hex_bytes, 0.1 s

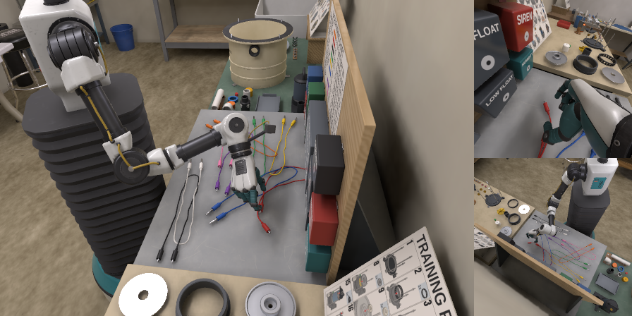R 37 702 651, 40 91 -6, -20 2 -98, 36, tips 15 12 113, 15 82 114, 6 43 74, -10 40 66, -22 39 59. Base. Camera 1583, -3 64 77, 100 5 0

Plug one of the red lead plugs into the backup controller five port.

7AA85885E75489691C9DE800800800800800800800800800800800800800800800800800800
